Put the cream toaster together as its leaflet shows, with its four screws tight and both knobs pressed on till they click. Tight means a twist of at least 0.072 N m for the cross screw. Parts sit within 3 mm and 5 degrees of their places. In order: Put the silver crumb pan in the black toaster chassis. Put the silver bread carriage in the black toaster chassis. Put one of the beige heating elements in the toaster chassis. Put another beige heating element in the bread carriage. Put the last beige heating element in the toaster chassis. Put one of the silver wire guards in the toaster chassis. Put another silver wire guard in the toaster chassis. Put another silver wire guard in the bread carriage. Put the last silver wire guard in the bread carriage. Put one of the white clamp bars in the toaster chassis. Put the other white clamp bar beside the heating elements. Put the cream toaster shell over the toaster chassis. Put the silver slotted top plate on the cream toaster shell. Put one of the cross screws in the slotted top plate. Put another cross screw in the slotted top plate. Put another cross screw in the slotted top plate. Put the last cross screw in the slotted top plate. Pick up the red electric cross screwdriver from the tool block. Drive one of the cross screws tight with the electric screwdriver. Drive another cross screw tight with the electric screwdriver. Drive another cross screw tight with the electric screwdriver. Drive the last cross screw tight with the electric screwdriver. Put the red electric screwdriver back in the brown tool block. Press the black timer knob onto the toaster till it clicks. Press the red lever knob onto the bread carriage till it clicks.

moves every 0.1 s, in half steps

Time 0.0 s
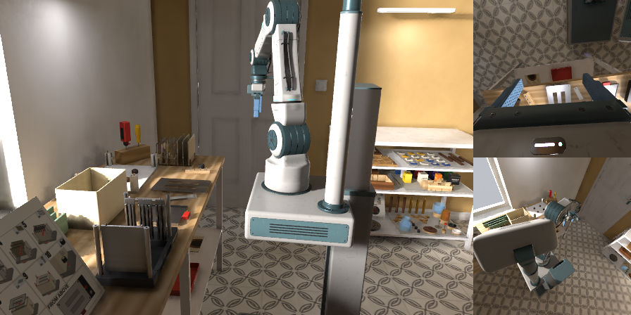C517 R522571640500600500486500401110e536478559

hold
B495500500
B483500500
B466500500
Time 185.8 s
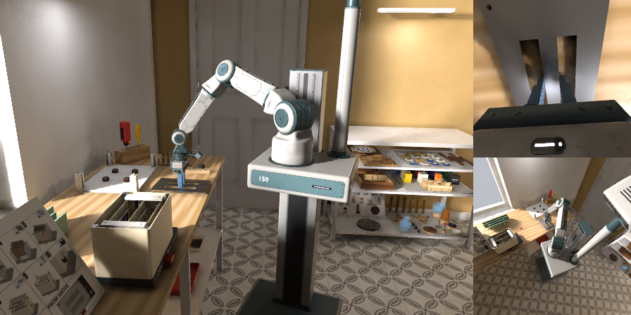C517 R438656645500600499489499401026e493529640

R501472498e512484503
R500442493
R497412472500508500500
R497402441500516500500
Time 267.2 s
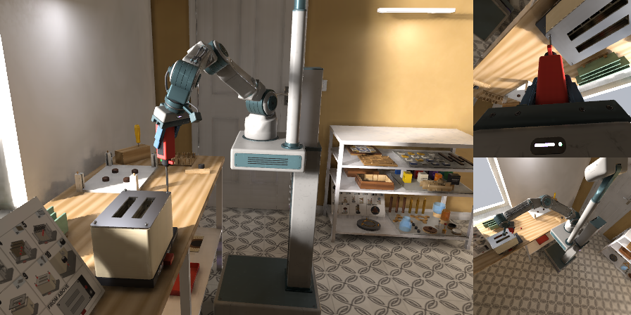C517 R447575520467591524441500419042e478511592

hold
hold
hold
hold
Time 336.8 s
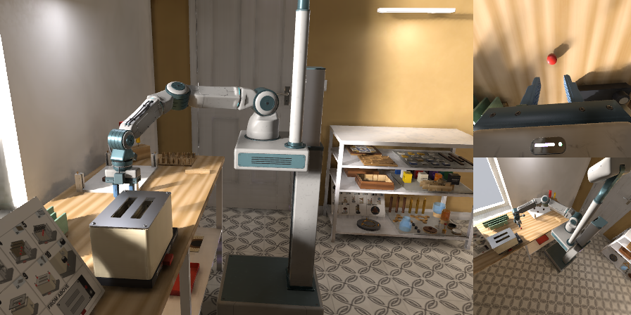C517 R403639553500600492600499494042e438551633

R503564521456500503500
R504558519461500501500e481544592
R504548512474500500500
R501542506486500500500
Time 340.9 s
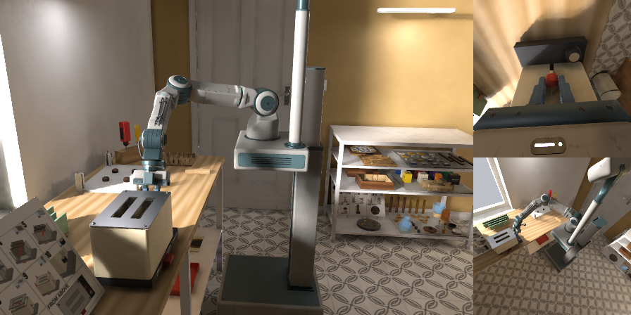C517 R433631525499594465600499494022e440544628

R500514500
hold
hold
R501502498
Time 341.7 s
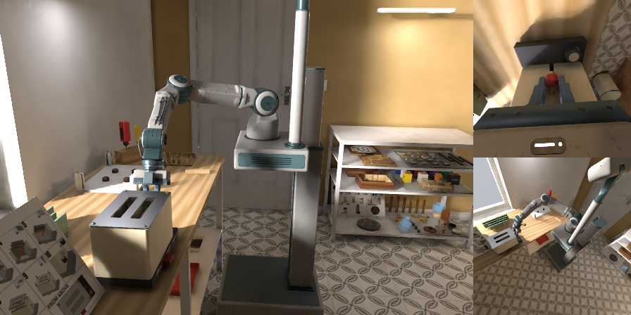C517 R433630525499594466600499494022e441543627

hold
R500504500
R500510500498500499515
R500510500500500500514
hold
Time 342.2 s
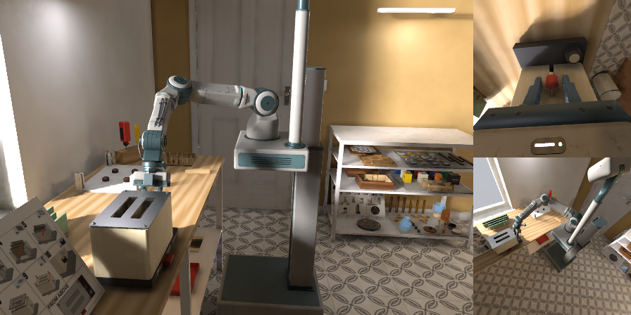C517 R433632525499594466600499494036e441544627

R500500500
hold
hold
R501484513e495492518
R503464525500500500540e493478533
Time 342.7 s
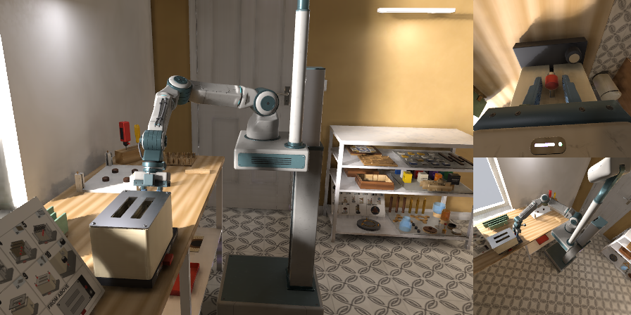C517 R433631526499594466600499494036e440544628

R501444543499500502540
R502436553500500500540
R504432562500500500540
R504434564501500498540
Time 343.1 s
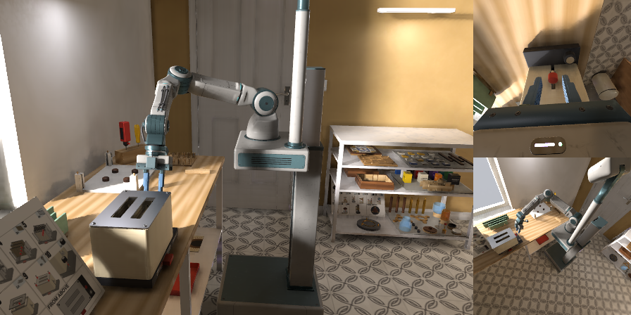C517 R433619536498594465600499494036e440533639

R505446555500500500540e500460559
R502462542501500498540e500476545
R502480523501500498534
hold
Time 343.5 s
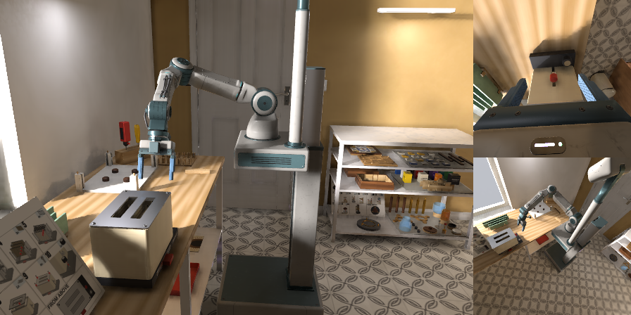C517 R434610545499594465600499494109e440527649

hold
hold
hold
hold
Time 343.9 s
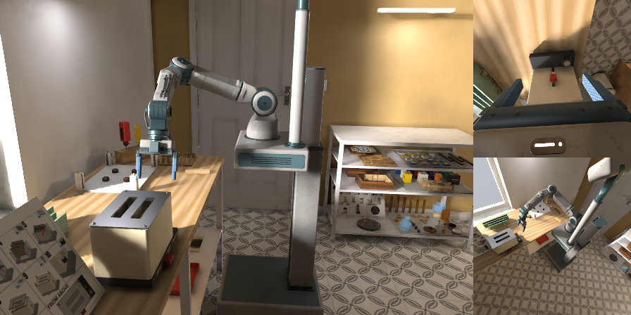C517 R434610545499594466600499494110e440527649

hold
hold
hold
hold
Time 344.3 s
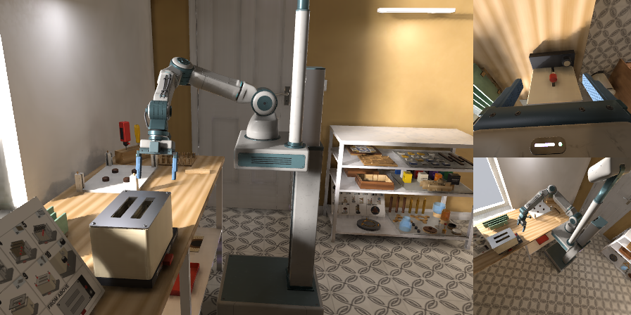C517 R434610545499594466600499494110e440527648

hold
hold
hold
hold
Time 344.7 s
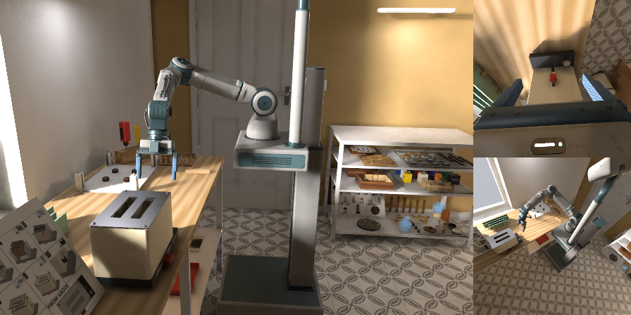C517 R434610545499594466600499494110e440527648

done
